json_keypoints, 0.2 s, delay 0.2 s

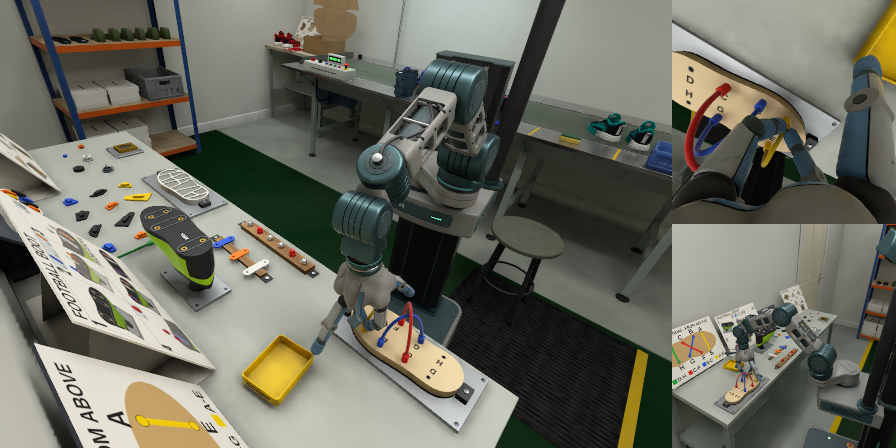R 593 109 65, -16 7 -98, -39 -92 0, 2, tips 0 -9 159, 112 0 148, 0 12 160, -112 0 148. Base. Camera 1034 288 609, -70 -43 -57, -56 82 7
{"arm": {"points": [612.7, 100.8, 183.2, 597.6, 118.8, 65.0, 589.1, 98.6, 65.1], "thumb": [0.0, -8.6, 158.9], "index": [112.5, 0.0, 147.7], "middle": [0.0, 12.3, 159.5], "ring": [-111.6, 0.0, 147.9]}, "base": [0.0, 0.0, 0.000]}

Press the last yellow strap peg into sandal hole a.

{"arm": {"points": [612.0, 100.4, 185.5, 596.3, 117.4, 67.3, 588.5, 99.0, 67.4], "thumb": [0.0, -2.6, 155.9], "index": [111.8, 0.0, 147.7], "middle": [0.0, 3.3, 155.6], "ring": [-111.6, 0.0, 148.5]}, "base": [0.1, 0.0, 0.000]}
